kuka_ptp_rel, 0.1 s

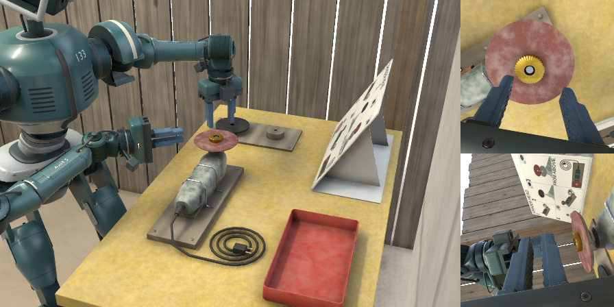R joints 57 19 -89 122 -21 -39 -13, 358 172 201, 46 89 -1, 0 -1 -100, 11. L joints 57 72 -40 123 -88 111 -149, 355 327 189, 0 0 -100, 27 96 0, 54. Torso joints 359. Base. Camera 1330 -626 858, -61 62 -49, 71 70 0

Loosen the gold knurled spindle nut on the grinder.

L: PTP_REL {A1 -1.42, A2 0.43, A3 -0.40, A4 1.09, A5 -0.77, A6 -1.45, A7 -3.06}
